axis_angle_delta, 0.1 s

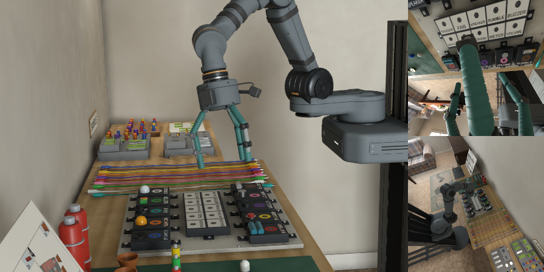R 459 255 143, -13 22 -97, 48 -84 -26, 128. Camera 596 1640 515, -5 -98 -21, -100 6 -3

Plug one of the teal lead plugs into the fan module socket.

position: -0.1 -0.5 -0.1; rotation: 0.36 0.23 0.90 1.4
